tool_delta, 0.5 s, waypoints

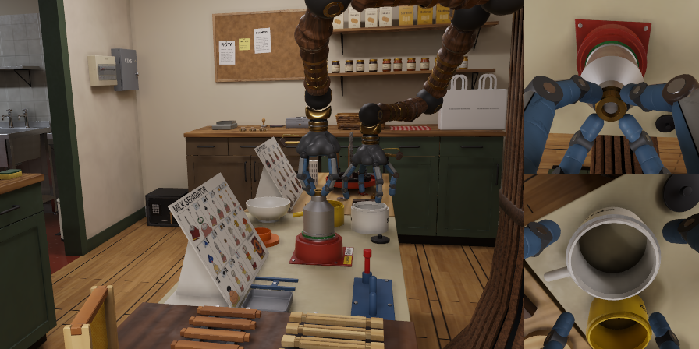R 377 424 1782, 0 100 0, -99 0 -14, 147, tips 0 -83 179, 83 0 179, 0 84 179, -83 0 179. L 163 342 1509, 0 100 0, -58 0 82, 34, tips 0 27 178, 27 0 178, 0 -26 178, -26 0 177. Base. Camera 1337, -1 19 98, 100 3 0

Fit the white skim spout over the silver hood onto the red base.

R500500500500500500501t500501500i500500500m500500500r500500500 L500500500501501389505t500502501i503500501m500497501r496501501 B500500500
